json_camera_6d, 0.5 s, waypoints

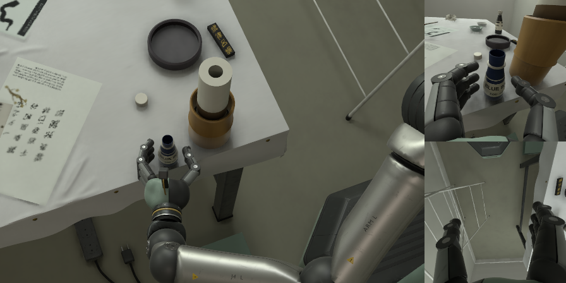R 382 -483 1344, -5 41 91, -93 31 -19, 126, tips 0 -75 145, 23 74 147, 0 74 147, -23 74 147. L -94 24 1408, -3 -78 63, 100 1 5, 59, tips 0 39 145, 23 -37 146, 0 -37 146, -23 -37 146. Camera 2094, 5 -41 -91
{"right": {"position": [0.382, -0.483, 1.344], "rotation": [0.360, 0.857, -0.368, -0.932, 0.311, -0.187], "gripper": 0.126, "thumb": [0.000, -0.075, 0.145], "index": [0.023, 0.074, 0.147], "middle": [0.000, 0.074, 0.147], "ring": [-0.023, 0.074, 0.147]}, "left": {"position": [-0.094, 0.024, 1.408], "rotation": [0.045, -0.631, -0.775, 0.999, 0.008, 0.051], "gripper": 0.059, "thumb": [0.000, 0.039, 0.145], "index": [0.023, -0.037, 0.146], "middle": [0.000, -0.037, 0.146], "ring": [-0.023, -0.037, 0.146]}}

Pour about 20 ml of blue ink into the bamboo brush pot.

{"right": {"position": [0.382, -0.483, 1.344], "rotation": [0.360, 0.857, -0.367, -0.932, 0.311, -0.188], "gripper": 0.126, "thumb": [0.000, -0.075, 0.145], "index": [0.023, 0.074, 0.147], "middle": [0.000, 0.074, 0.147], "ring": [-0.023, 0.074, 0.147]}, "left": {"position": [-0.094, 0.024, 1.409], "rotation": [0.045, -0.631, -0.774, 0.999, 0.008, 0.051], "gripper": 0.047, "thumb": [0.000, 0.033, 0.145], "index": [0.023, -0.031, 0.146], "middle": [0.000, -0.031, 0.146], "ring": [-0.023, -0.031, 0.146]}}
